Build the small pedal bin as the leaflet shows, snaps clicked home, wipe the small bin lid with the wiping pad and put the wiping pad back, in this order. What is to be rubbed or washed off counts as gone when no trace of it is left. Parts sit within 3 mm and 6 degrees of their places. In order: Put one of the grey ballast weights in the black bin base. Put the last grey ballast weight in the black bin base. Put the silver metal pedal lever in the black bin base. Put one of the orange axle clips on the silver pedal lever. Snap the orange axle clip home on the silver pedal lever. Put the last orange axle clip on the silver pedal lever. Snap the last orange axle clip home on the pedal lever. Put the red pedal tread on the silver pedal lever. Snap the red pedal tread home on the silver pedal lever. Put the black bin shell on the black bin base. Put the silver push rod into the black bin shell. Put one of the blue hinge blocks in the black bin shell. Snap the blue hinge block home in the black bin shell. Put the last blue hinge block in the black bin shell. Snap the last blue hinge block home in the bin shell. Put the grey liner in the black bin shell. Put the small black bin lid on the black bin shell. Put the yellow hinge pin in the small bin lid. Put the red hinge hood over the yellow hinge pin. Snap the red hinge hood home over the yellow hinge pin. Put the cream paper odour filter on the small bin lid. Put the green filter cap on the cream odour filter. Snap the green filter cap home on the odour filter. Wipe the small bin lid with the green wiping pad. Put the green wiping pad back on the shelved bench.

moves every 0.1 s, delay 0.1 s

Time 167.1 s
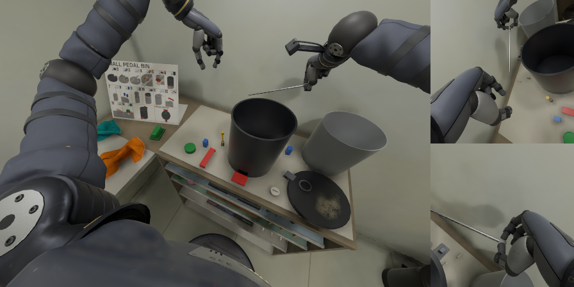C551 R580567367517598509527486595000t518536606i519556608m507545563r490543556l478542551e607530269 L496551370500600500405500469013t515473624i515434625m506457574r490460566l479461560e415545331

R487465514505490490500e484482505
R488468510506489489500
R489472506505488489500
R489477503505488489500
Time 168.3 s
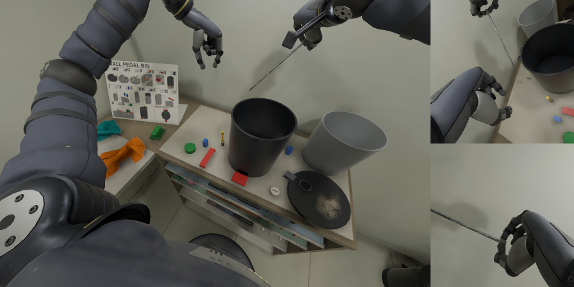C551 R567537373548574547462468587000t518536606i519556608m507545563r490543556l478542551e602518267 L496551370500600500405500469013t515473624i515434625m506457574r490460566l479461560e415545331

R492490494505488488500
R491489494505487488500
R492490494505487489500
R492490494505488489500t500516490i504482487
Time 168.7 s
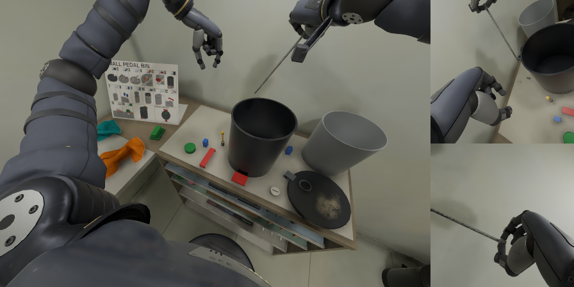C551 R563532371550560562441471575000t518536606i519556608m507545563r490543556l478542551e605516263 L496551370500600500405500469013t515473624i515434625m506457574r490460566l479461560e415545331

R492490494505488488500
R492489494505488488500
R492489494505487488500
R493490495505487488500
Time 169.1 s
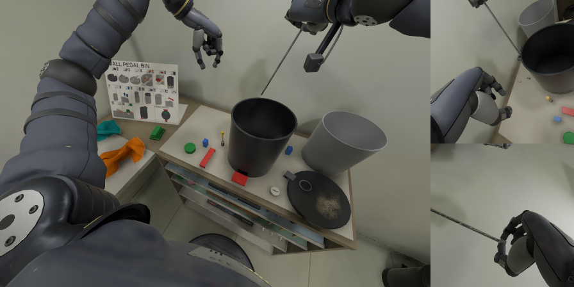C551 R559527369547546576423478560000t518536606i519556608m507545563r490543556l478542551e608515259 L496551370500600500405500469013t515473624i515434625m506457574r490460566l479461560e415545331

R493490495505488489500e503493490
R494490495505488489500
R493490494505487488500
R493493495504488489500
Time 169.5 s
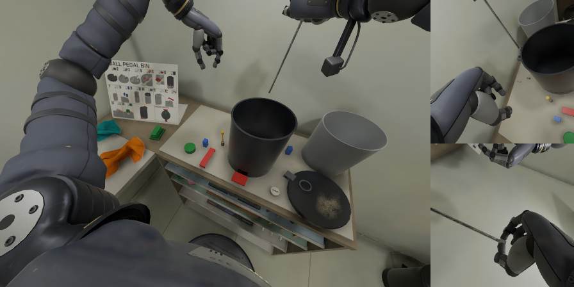C551 R556522367538531587410490543000t518536606i519556608m507545563r490543556l478542551e610513255 L496551370500600500405500469013t515473624i515434625m506457574r490460566l479461560e415545331

R494501496503491491500
R496510497503493493500
R498509499
hold
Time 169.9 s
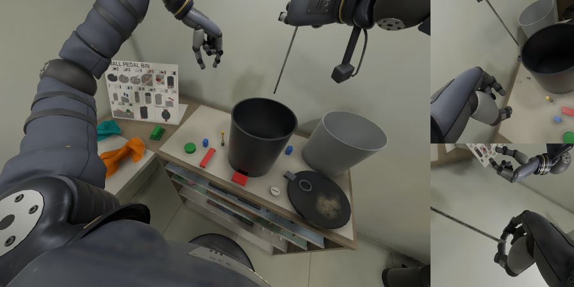C551 R553523366530522593405500530000t518536606i519556608m507545563r490543556l478542551e611512252 L496551370500600500405500469013t515473624i515434625m506457574r490460566l479461560e415545332

hold
hold
R499506499
R499512499501499501500
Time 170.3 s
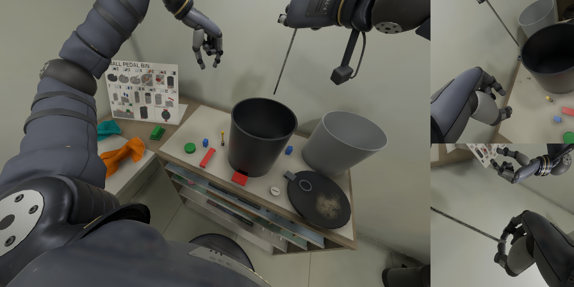C551 R553523366530522593405500530000t518536606i519556608m507545563r490543556l478542551e612513253 L496551370500600500405500469013t515473624i515434625m506457574r490460566l479461560e415545332

R501515500
R502517500
R500517500
R499514500
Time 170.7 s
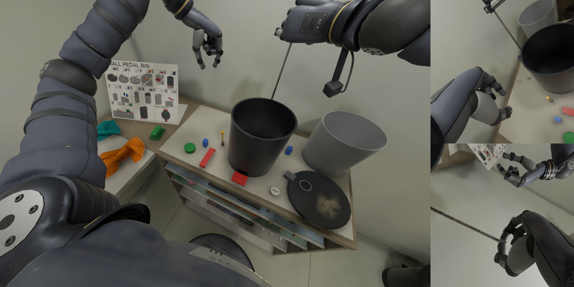C551 R553530366529522593404499530000t518536606i519556608m507545563r490543556l478542551e614519254 L496551370500600500405500469013t515473624i515434625m506457574r490460566l479461560e415545331

R499508499
R500503499
hold
hold
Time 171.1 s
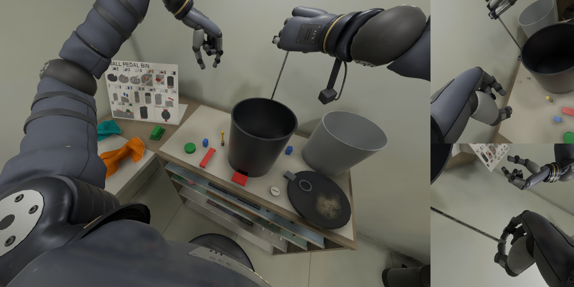C551 R553534366528522593404499529000t518536606i519556608m507545563r490543556l478542551e616522255 L496551370500600500405500469013t515473624i515434625m506457574r490460566l479461560e415545332

R500501501500501500500
R500503501
R500505501501501500500
R500505500
R501504499
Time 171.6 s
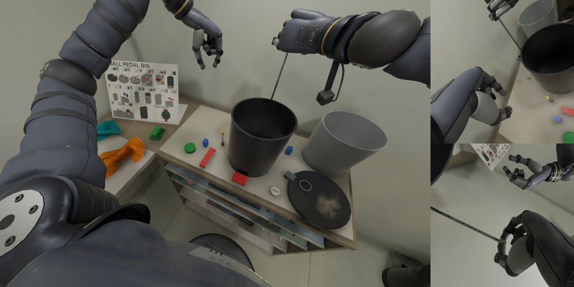C551 R553535366530521593405498531000t518536606i519556608m507545563r490543556l478542551e616524256 L496551370500600500405500469013t515473624i515434625m506457574r490460566l479461560e415545331

R500503499
hold
R500501500
R500500500
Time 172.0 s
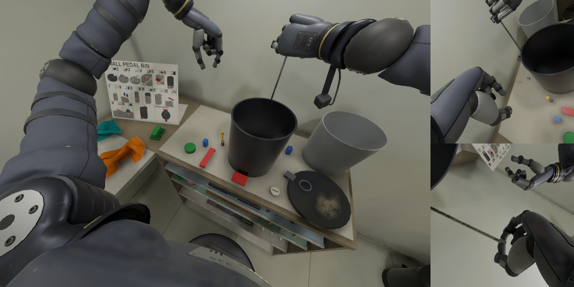C551 R553536366530521593405498531000t518536606i519556608m507545563r490543556l478542551e616526256 L496551370500600500405500469013t515473624i515434625m506457574r490460566l479461560e415545332

hold
R500501499
R500508499
R500517500499500500500
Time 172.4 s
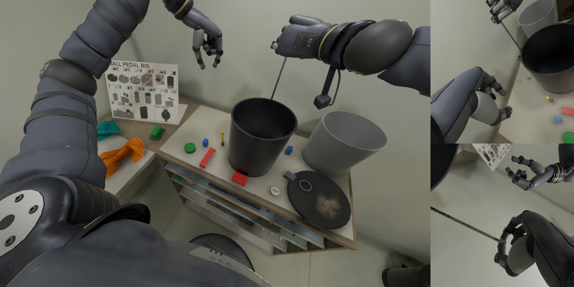C551 R553537366530521593405498531000t518536606i519556608m507545563r490543556l478542551e616526257 L496551370500600500405500469013t515473624i515434625m506457574r490460566l479461560e415545332

R500523500497500501500
R500525500495500502500
R500524500491501504500
R500520500487501505500e494486501
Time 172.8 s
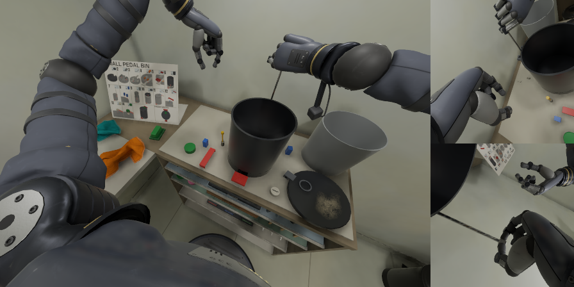C551 R553548366529527592405498531000t518536606i519556608m507545563r490543556l478542551e617531258 L496551370500600500405500469013t515473624i515434625m506457574r490460566l479461560e415545331

R500515500485501506500e490476500
R499511500484502506500
R500510500483502507500
R501510500483502507500
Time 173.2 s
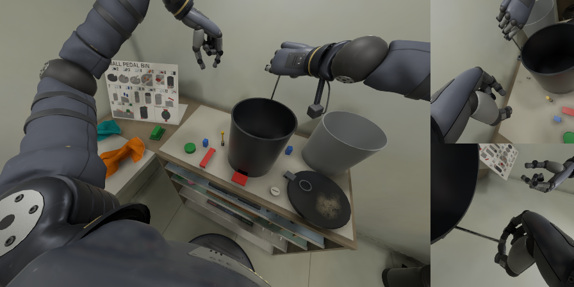C551 R553555366528550582406497534000t517536606i519556608m507545563r490543556l478542551e614523258 L496551370500600500405500469013t515473624i515434625m506457574r490460566l479461560e415545331

R501510500483502507500t500516490i504482485
R500510500482501507500
R500510501482501507500e494507512
R499510501483502507500
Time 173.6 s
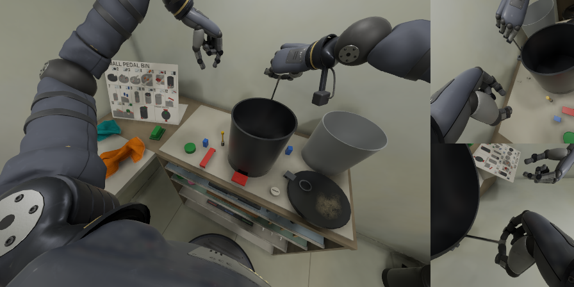C551 R553560366523572566407496537000t516535606i519556608m507545563r490543556l478542551e610520261 L496551370500600500405500469013t515473624i515434625m506457574r490460566l479461560e415545332

R500511500483502507500
R500511500483501507500
R500510500483501507500
R500510501483502506500
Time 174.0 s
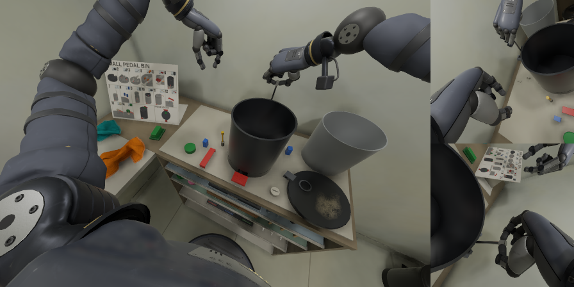C551 R553566366516588544409496540001t515535606i519556608m507545563r490543556l478542551e607525267 L496551370500600500405500469013t515473624i515434625m506457574r490460566l479461560e415545331

R501511501483502506500
R501511501483502506500
R501511501483502506500e483508515
R501512501483501506500e481509515
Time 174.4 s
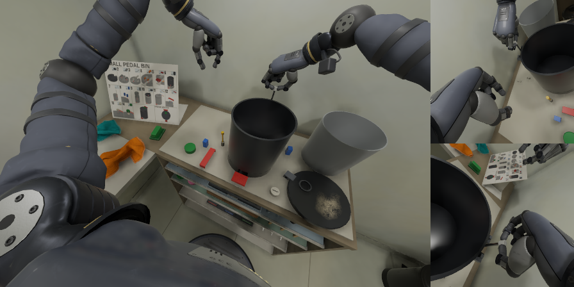C551 R553571365507598520410498544001t515534606i519556608m507545563r490543556l478542551e602531274 L496551370500600500405500469013t515473624i515434625m506457574r490460566l479461560e415545331

R501511501483501507500t503518490i504482487e479512517
R501511501484502506500
R501512500488502504500
R501512500492501503500t503514492i503486490m500501499r500500499
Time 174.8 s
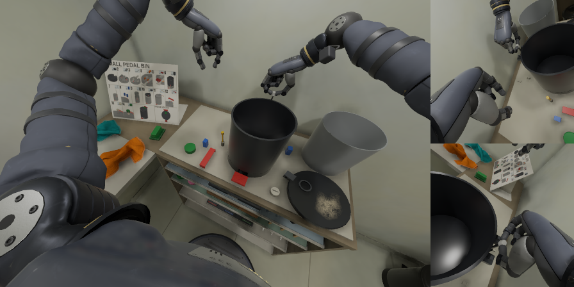C551 R553576364497600496411500546001t514534607i519556608m507545563r490543556l478542551e593535281 L496551370500600500405500469013t515473624i515434625m506457574r490460566l479461560e415545331

R500511500t502510495i502490493r500501499l500501499
R500509499498500500500t502508496i502491494
R501505499
Rt502508496l500500501
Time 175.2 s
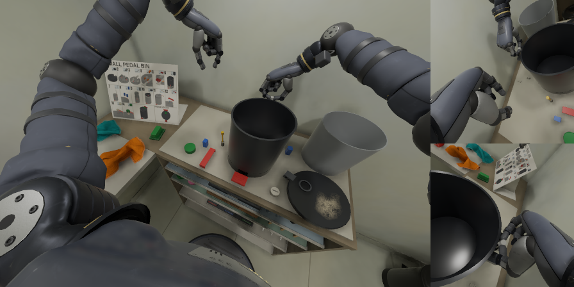C551 R552581364495599490411500546002t515534607i519556607m507545562r490544555l478542550e590539283 L496551370500600500405500469013t515473624i515434625m506457574r490460566l479461560e415545331

R500500500
Rt502508496r500499500
R500500500501500500500t502506497i501493496 L500502499500501500500t500504500i499496500
Rt500502499i500498499r499500500 L499513496501505500500
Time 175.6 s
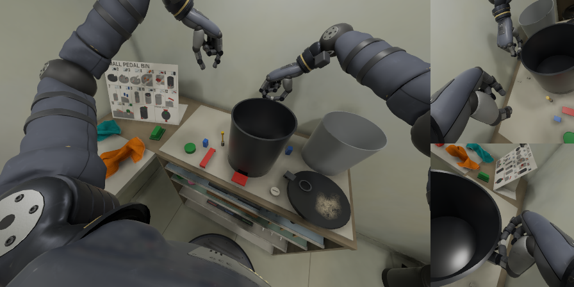C551 R552581364495599490411500546002t515534607i519556607m507545562r490543555l478542551e590539284 L496551370500600500405500470013t515473624i515434625m506457574r490460566l479461560e415545331

Rt500499500i500501500r500501500 L497527493503510500500i500497500
Rt499498500i500502500 L496539490503514500500
R500497500t500496501i500503500l500500499 L495546489503516499500
R500487499t500495500i500504500 L495549488504517499500e482520489
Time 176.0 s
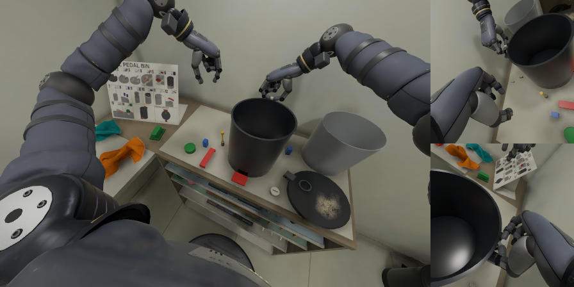C551 R552581364495599491411500546005t515532607i519558608m507545562r490544556l478542551e590539283 L495565366500600504401501486018t515477624i515430625m506457574r490460566l479461560e411551330

R501475497t501497500i500505500m500499502r500499501l500499501 L495549487504518500500e484517489
R507470489501503500500t501500499i499504500m500498506r500497505l501498505 L495549487504518500500e487516490
R514471479501506499500t502501499m500498508r500498504l501499503 L495549487504517499500
R522475469502508498500m500498507r500498506l501498505 L495549487504517499500
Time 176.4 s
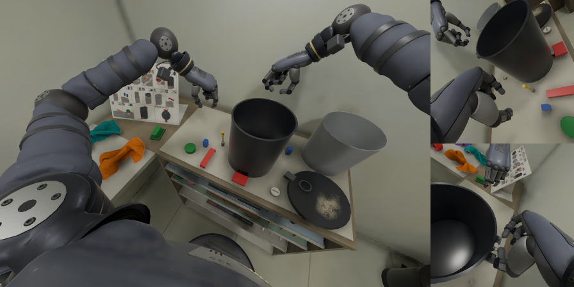C551 R556569360496600492414500550009t516530606i518563608m507543567r490541559l478541554e597532278 L492590361503599510401502516018t515477624i515430625m506457574r490460566l479461560e402562323

R525477463502510498500m500500506l500500503e543477456 L496549487504518500500
R526478461502511499500r500500504l500500503e539479454 L496549488504517500500
R525478461502510499500m500501503r500500502l500500502e533482454 L495547489503516500500
R525478461502510498500r500500502 L496540493502511500500
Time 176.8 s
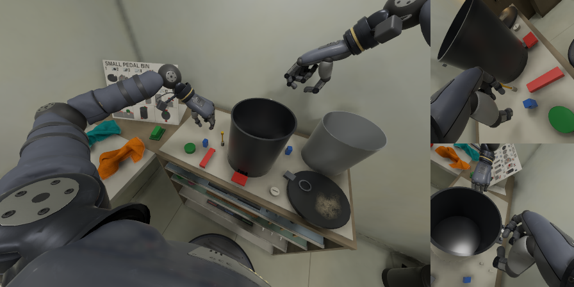C551 R565560345497600496422500562009t517530606i518564608m507543573r490541563l478540557e610525263 L490609356507599514408500539018t515477624i515430625m506457574r490460566l479461560e400567321

R524479462502510498500l500500501 L498530497502505500500
R520483469502508498500r500500502l501500501 L499516498501502500500
R515488478501506499500r500499501 L500504499
R508493489500503499500
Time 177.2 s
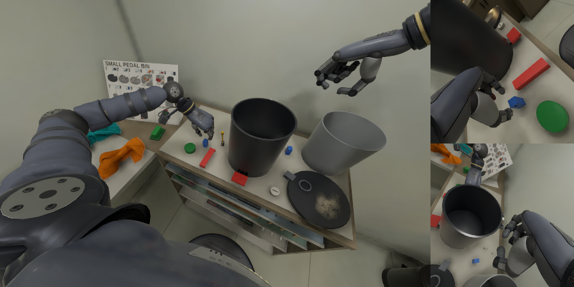C551 R575552331499600500431500572009t517530606i518564608m507544574r490541565l478540558e621520244 L489620355508598516411500546018t515477624i515430625m506457574r490460566l479461560e399571320

R502498497l500499501
hold
L500500500
L501501499
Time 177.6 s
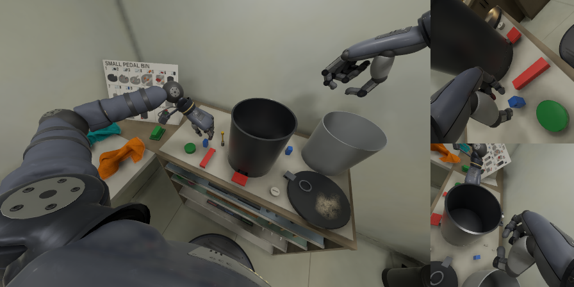C551 R576551329500600500432500573009t517530606i518564608m507544574r490540566l479539559e623520240 L490620355508598516411500546018t515477624i515430625m506457574r490460566l479461560e399571320

L500509499
L500518500
L500518500
L500513500
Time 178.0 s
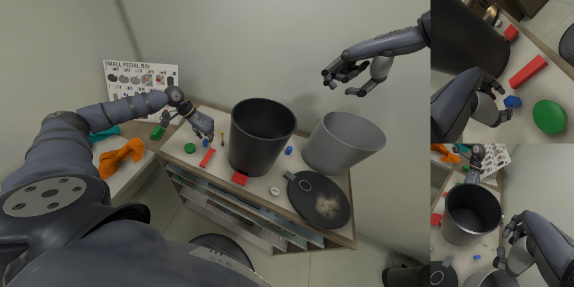C551 R576551329500600500432500573009t517530606i518564608m507544574r490540566l479539559e622520241 L490626355508598515411500546018t515477624i515430625m506457574r490460566l479461560e400573319

L499506500
hold
hold
L500500500t500495500i499503500
Li499504500
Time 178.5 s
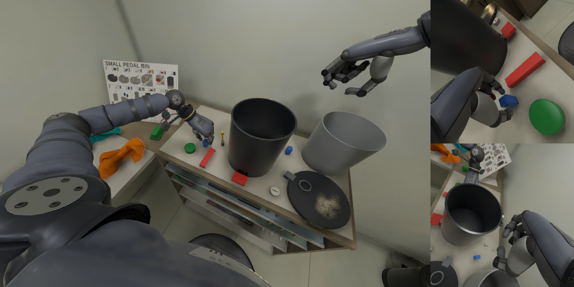C551 R576551329500600500432500573009t517530606i518564608m507544574r490540566l479539559e622520241 L489627355508598516411500546018t515477624i515430625m506457574r490460566l479461560e400573319

Lt500495500i500504500
Lt500495500i500505500
Lt500496500i500505500
Lt500496500i500505500
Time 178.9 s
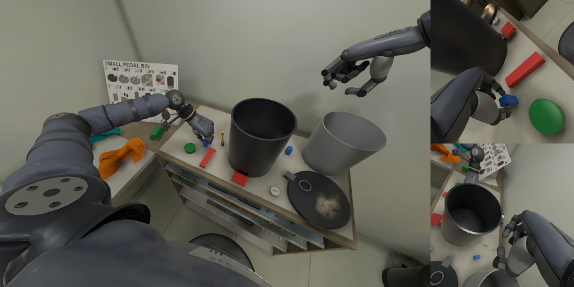C551 R576551329500600500432500573009t517530606i518564608m507544574r490540566l479539559e622520241 L489627355508598516411500546011t515471624i515434625m506457574r490460566l479461560e400573319

Lt500496500i501505500
Lt500496500i501506500
Lt501497499i501504499
Lt501490496i501511496m500500498r500499498l500500498
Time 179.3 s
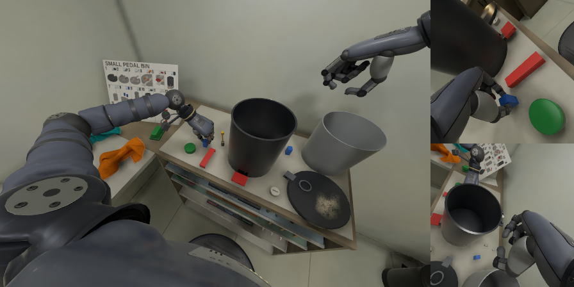C551 R576551329500600500432500573009t517530606i518564608m507544574r490540566l479539559e622520241 L489627355508598516411500546005t515468625i516439626m506457574r490460566l479461560e400573319

Lt502483494i503517493m500500497r500500497
Lt502482493l501500497
Lt502482494i503516494m500500497r500500497l501499497
Lm500500497r500500497
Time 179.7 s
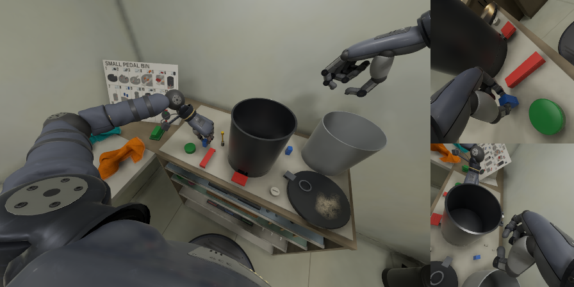C551 R576551329500600500432500573009t517530606i518564608m507544574r490540566l479539559e622520241 L489627355508598516411500546003t515467624i516441625m506457572r490460564l479461558e400573319

L500498500m500500497r500500497l500500498
L500491500m500500497r500500497l500500498
L500483500
L500480500m500500497r500499497l500499498e499491502
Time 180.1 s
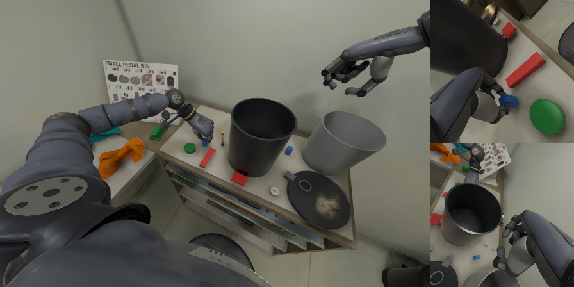C551 R576551329500600500432500573009t517530606i518564608m507544574r490540566l479539559e622520241 L489626355508598516411500546003t515467624i517441625m506456568r490460560l479461555e400573319

Re499497499 L500482500
L500489499m500500497l500499498
Lr499499498
L500500500
